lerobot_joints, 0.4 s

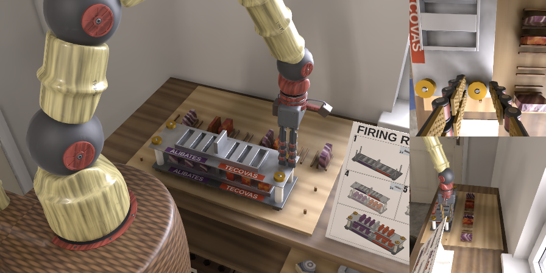R joints 29 23 39 89 0 29 -121, 507 -262 130, 0 0 -100, 100 4 0, 37. Torso joints 324. Base. Camera -388 -516 956, 67 38 -63, 44 -90 -8
{"j1.pos": 28.9, "j2.pos": 22.6, "j3.pos": 39.0, "j4.pos": 89.4, "j5.pos": 0.0, "j6.pos": 28.6, "j7.pos": -121.0, "grip.pos": 28, "t1.pos": 324.5, "forward.pos": 0.0, "left.pos": 0.0, "turn_left.pos": 0.0}

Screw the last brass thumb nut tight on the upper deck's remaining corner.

{"j1.pos": 28.8, "j2.pos": 22.3, "j3.pos": 39.2, "j4.pos": 89.7, "j5.pos": 0.2, "j6.pos": 28.1, "j7.pos": -166.6, "grip.pos": 0, "t1.pos": 324.5, "forward.pos": 0.2, "left.pos": -0.1, "turn_left.pos": 0.0}
